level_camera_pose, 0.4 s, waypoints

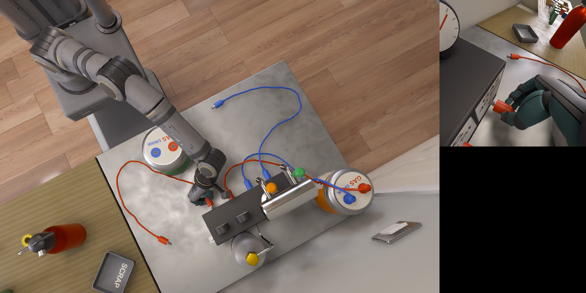R -42 1078 14, 37 90 -22, -88 27 -39, 12, tips 12 26 104, 18 51 105, 3 51 105. Base. Camera 1146, 0 99 17, 100 0 0
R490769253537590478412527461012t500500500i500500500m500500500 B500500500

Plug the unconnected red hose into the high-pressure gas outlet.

R490769252537590477412527460000t508535481i499475487m501487494
